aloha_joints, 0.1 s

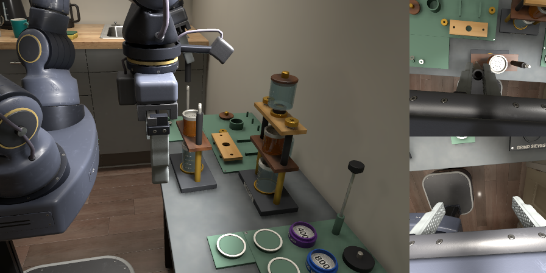R joints -46 -13 -48 118 -31 73 9, 303 -321 272, 0 0 -100, 0 -100 0, 110. L joints -28 14 10 108 -36 58 52, 420 65 308, 35 0 -94, -2 -100 0, 15. Torso joints 530. Base. Camera 276 -710 503, 22 86 -47, 97 -22 4
[-0.482, 0.247, 0.168, 1.881, -0.628, 1.016, 0.900, 0.14, -0.806, -0.230, -0.834, 2.057, -0.545, 1.282, 0.155, 1.00, 0.530, 0.000, 0.000, 0.000]

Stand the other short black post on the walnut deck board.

[-0.478, 0.258, 0.161, 1.907, -0.643, 0.979, 0.917, 0.00, -0.806, -0.230, -0.834, 2.057, -0.546, 1.282, 0.155, 1.00, 0.530, 0.000, 0.000, 0.000]
